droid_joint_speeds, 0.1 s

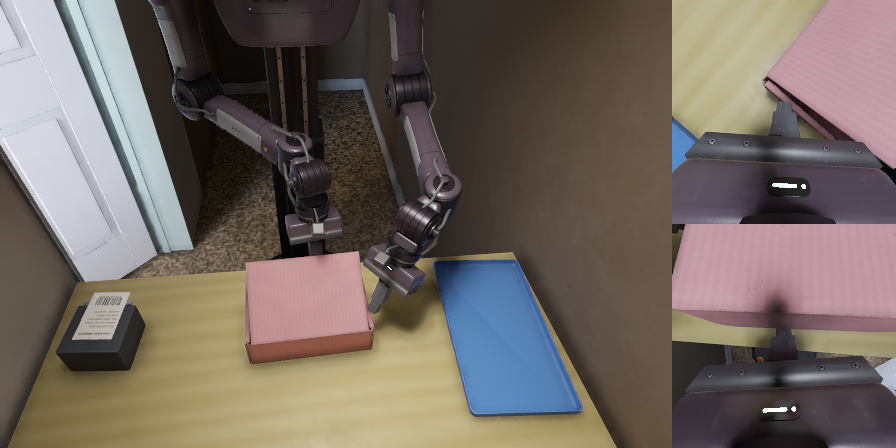R joints -1 1 -47 86 27 -76 11, 374 22 100, 16 2 -99, 15 -99 0, 0. L joints 7 6 -1 72 -49 -53 -5, 498 133 87, 23 -36 -90, -79 -61 4, 0. Torso joints 937. Base. Camera 1013 -12 824, -72 9 -69, 11 99 1

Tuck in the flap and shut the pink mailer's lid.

[0.02, -0.01, 0.00, -0.02, 0.00, 0.00, 0.00, 1.00, 0.00, 0.00, 0.00, 0.01, 0.00, 0.00, 0.00, 1.00, 0.000, 0.000, 0.000, 0.00]
